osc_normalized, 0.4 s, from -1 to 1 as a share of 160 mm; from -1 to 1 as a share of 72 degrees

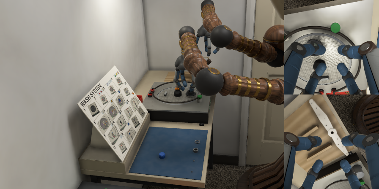R 463 -399 1067, 0 1 -100, -10 99 1, 67, tips 0 -44 179, 44 0 179, 0 43 179, -44 0 179. L 574 16 1014, 0 0 -100, -50 86 0, 45, tips 0 32 179, 32 0 179, -1 -32 179, -32 0 179. Camera 507 1494 1679, 19 -88 -43, -98 -17 -10

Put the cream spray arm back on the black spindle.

[0.012, 0.025, -0.557, -0.005, -0.002, 0.343, 0.31, 0.000, 0.000, 0.000, 0.000, 0.000, 0.000, 0.000, 0.000, 0.000, 0.000, 0.000, 0.000, 0.140, 0.657, 0.090, 0.000, 0.000, 0.000, 0.54, 0.000, 0.000, 0.000, 0.000, 0.000, 0.000, 0.000, 0.000, 0.000, 0.000, 0.000, 0.000]
